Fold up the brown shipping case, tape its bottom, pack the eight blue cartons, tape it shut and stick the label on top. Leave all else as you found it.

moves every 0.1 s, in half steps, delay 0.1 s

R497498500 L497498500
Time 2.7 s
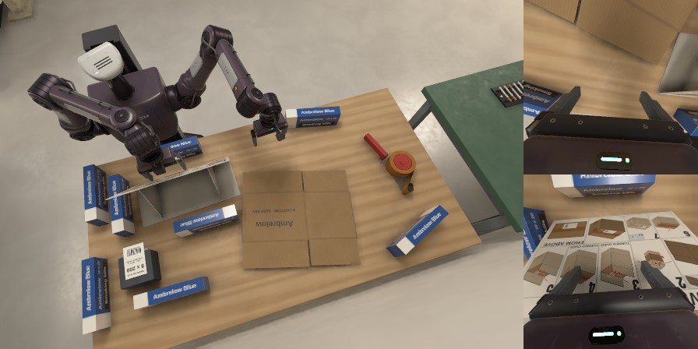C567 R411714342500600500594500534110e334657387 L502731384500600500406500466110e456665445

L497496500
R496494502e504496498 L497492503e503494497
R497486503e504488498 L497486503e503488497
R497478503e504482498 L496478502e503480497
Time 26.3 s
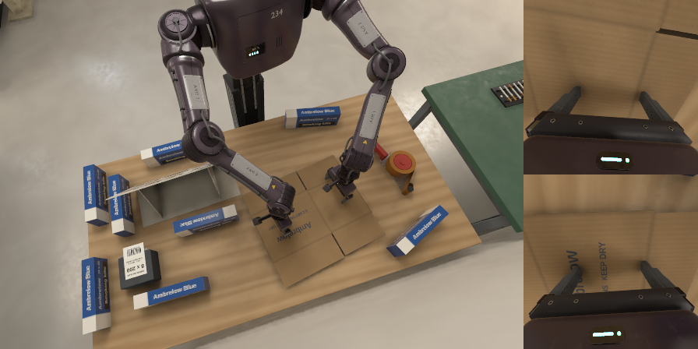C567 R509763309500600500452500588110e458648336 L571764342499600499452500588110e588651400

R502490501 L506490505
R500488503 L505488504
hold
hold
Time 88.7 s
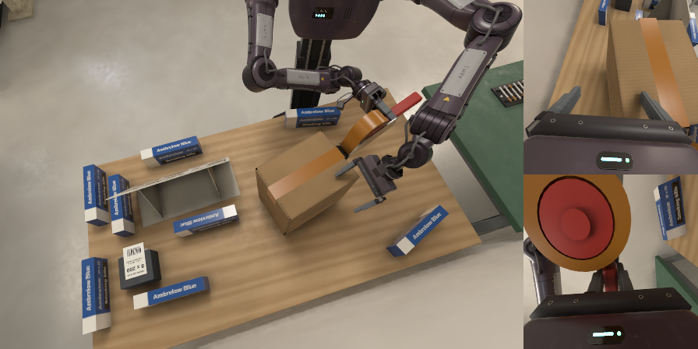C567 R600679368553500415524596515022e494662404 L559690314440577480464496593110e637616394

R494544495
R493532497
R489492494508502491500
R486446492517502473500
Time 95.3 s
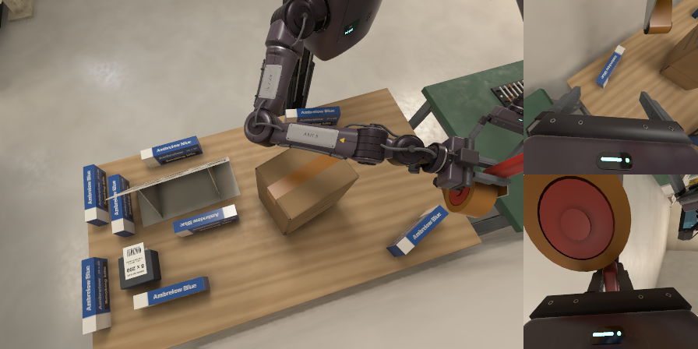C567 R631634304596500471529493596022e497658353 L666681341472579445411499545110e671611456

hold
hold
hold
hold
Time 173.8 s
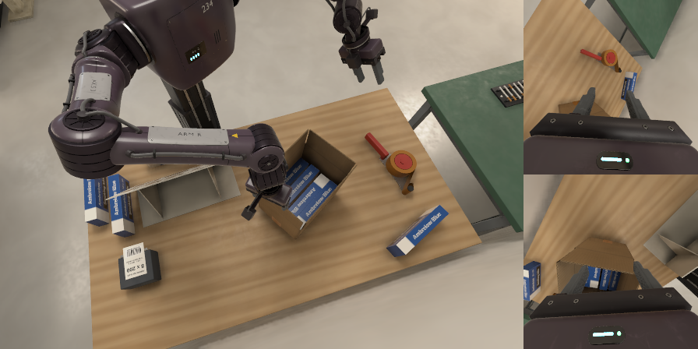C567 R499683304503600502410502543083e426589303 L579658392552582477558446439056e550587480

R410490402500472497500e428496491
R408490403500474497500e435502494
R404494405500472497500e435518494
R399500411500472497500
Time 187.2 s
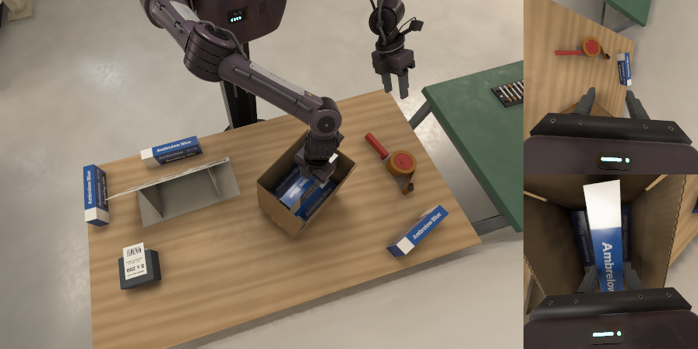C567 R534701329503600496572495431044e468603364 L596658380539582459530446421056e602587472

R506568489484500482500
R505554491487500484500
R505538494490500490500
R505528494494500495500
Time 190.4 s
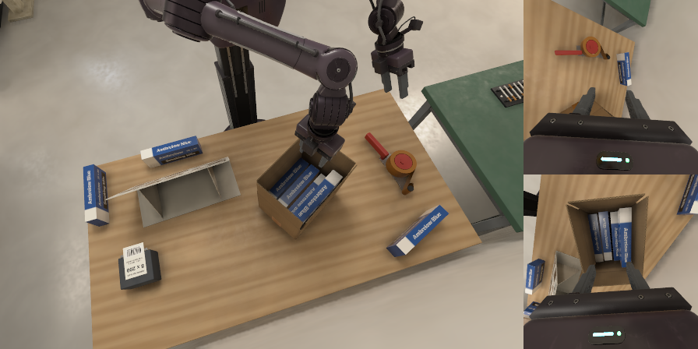C567 R531663332500600500573500431056e465580369 L595658380539582459530446421056e602587472

hold
hold
hold
hold
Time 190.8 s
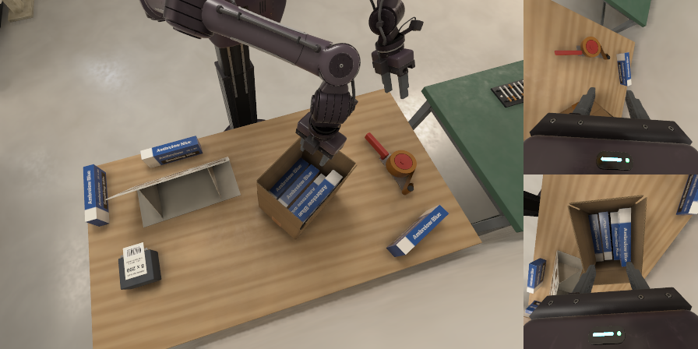C567 R531662332500600500573500431056e465580370 L596658380539582459530446421056e602587472

B500501498
B500505491
B500510481
B501516470
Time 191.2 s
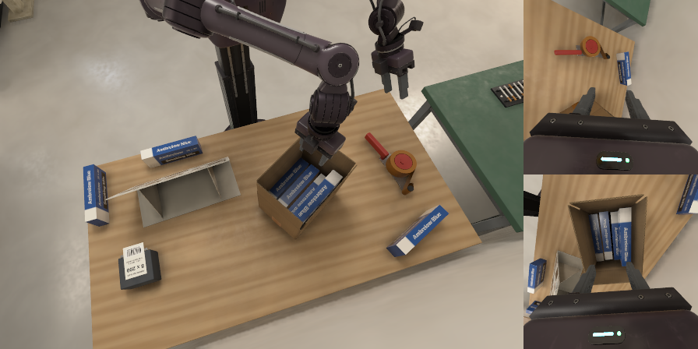C567 R530662331500600500572500431056e465580370 L595658379539582458529446421056e602587471

B502521461
B502526452
B502529445
B503533438
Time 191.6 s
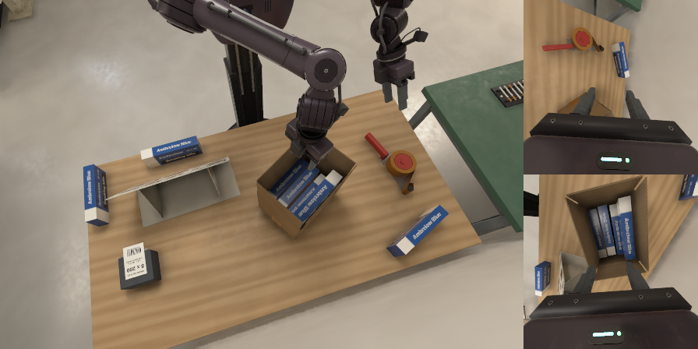C567 R522662328500600500564500423056e462580374 L593658368534582454520446418056e611587459

B503536432
B504539427
B504540424
B504541422
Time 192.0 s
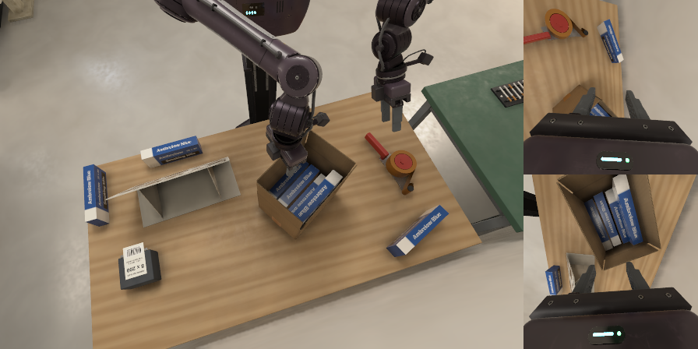C567 R508662326500600500546500411056e459580383 L585658350524582448503446416056e621587435

B504542421
B505542421
B505540423
B504538427
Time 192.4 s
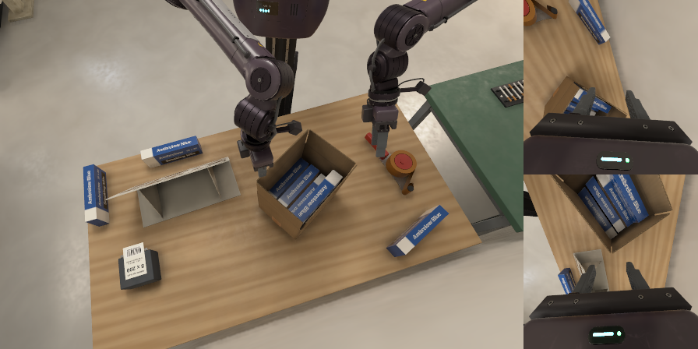C567 R492662326500600500524500403056e457580394 L572658331511582444482446418056e627587405

B503536432
B503533437
B502530444
B502526452
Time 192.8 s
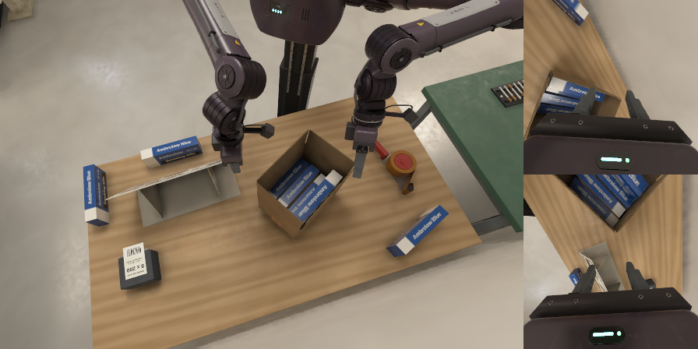C567 R477662329500600500503500400056e457580403 L556658317499582443465446423056e626587378

B501521461
B501516470
B501511480
B500505490
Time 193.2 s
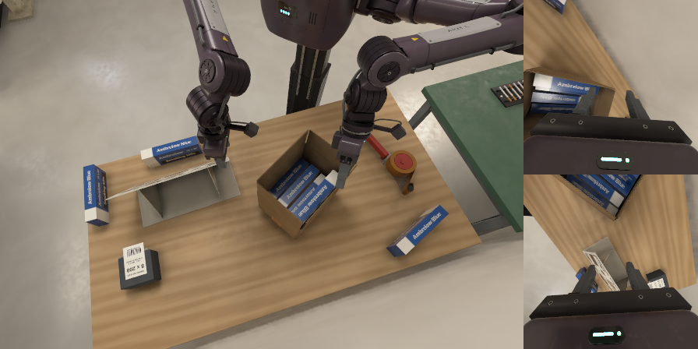C567 R469662333500600500490500400056e458580409 L547658311491582444456446428056e623587363

hold
hold
hold
hold
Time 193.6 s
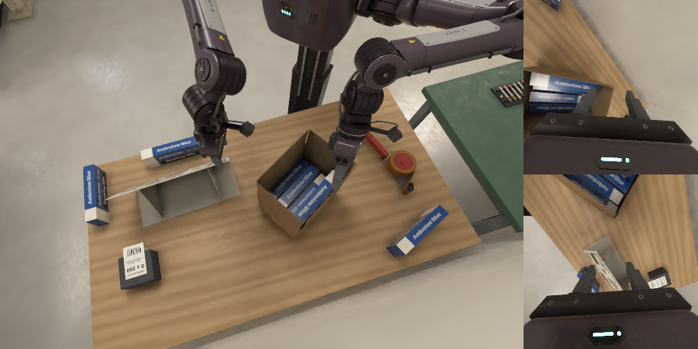C567 R468662334500600500488500401056e458580410 L545658311491582444455446429056e623587361

hold
L520514485505494504514
R499498504 L542528467509486505500
L561540449514478508500
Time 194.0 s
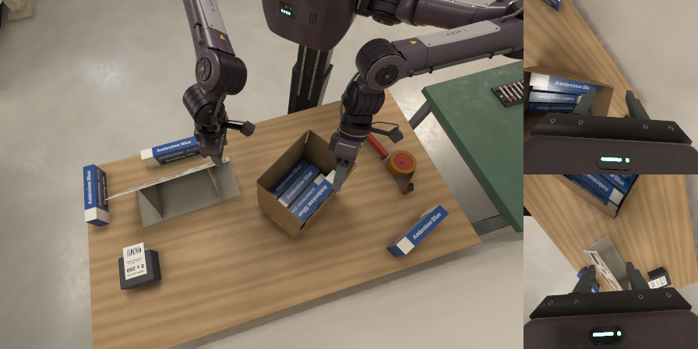C567 R468662334500600500488500401056e459580409 L547660309491583445457447427056e624589361

L574548437517472511500
L584556431518470512500
L585558432517470511500e511542499
L585556432517470511500
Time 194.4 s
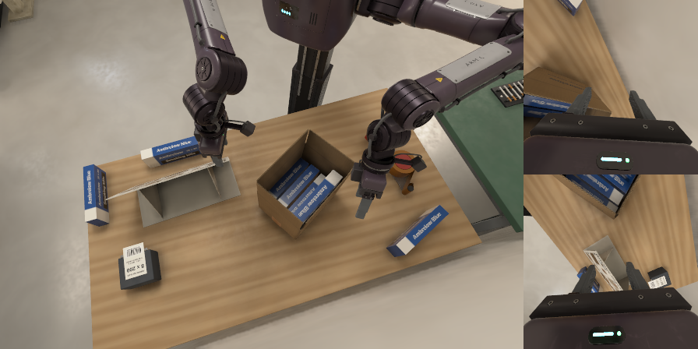C567 R468662334500600500488500401056e459580409 L562670295494589454476454414070e630597363

L587558437520470511500
L591558450520468511500e487524484
L599560467518466509500e490522490
L606560490518466507500
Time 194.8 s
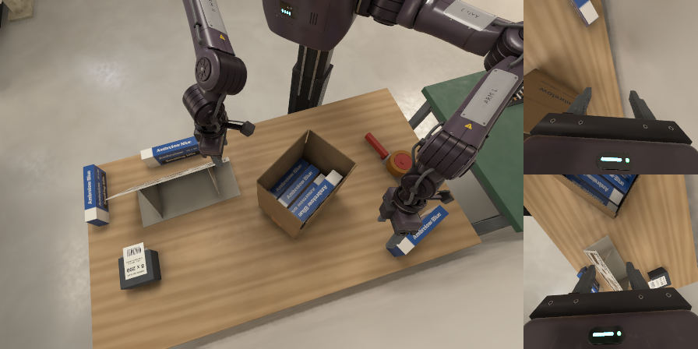C567 R468662334500600500488500401056e459579409 L582684281496594467501467406070e630603362

L607556507516464505500
L608558528517464504500
L610556542519466502500
L609554547517468501500
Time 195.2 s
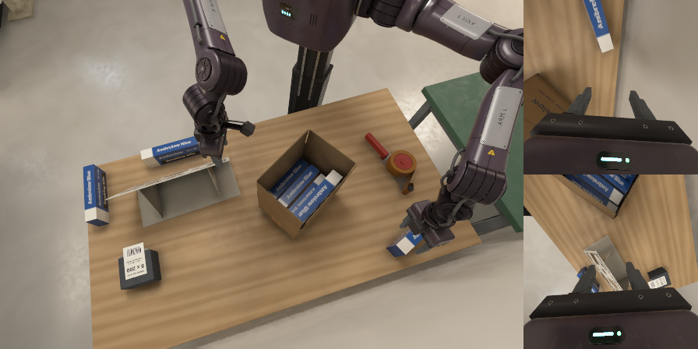C567 R468661334500600500488500401056e459580410 L606698281499598480528481406070e631607363

L606554547516468503500
L600552545516468503500
L594548542514470501500
L574538536513478500500
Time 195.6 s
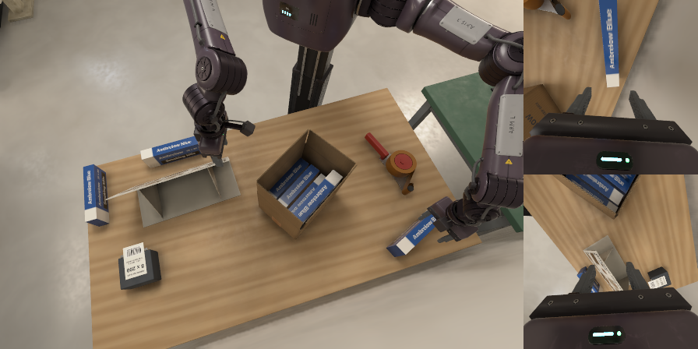C567 R468661334500600500488500401056e459580410 L630711291500600493550494414070e634611365

L551524526508484499500
L524508514
L504500508500498500500
hold
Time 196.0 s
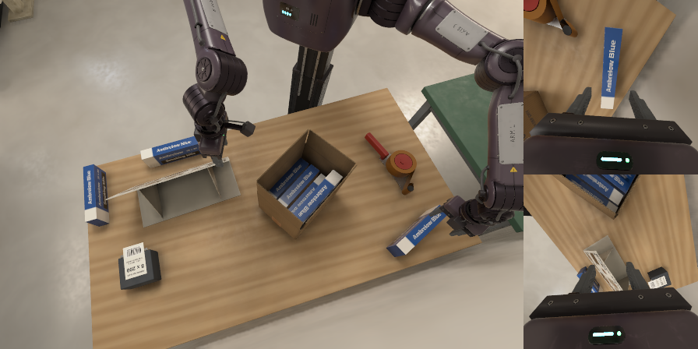C567 R468662333500600500488500401056e459580410 L642717295500600500561500421070e632614363

hold
hold
hold
hold
L495496506
